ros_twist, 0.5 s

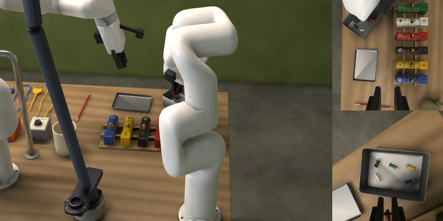R 544 -143 116, 25 4 -97, -35 -93 -13, 11. L 449 36 259, 4 -26 -97, -98 -19 1, 19. Camera -1059 -501 1265, 77 19 -61, 25 -97 1

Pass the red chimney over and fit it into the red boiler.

right_twist: {linear: {x: -0.055, y: 0.021, z: 0.033}, angular: {x: 0.38, y: 0.41, z: -0.40}}
right_gripper: {position: 0.000}
left_twist: {linear: {x: -0.018, y: -0.048, z: 0.000}, angular: {x: -0.35, y: -0.07, z: 0.02}}
left_gripper: {position: 0.019}
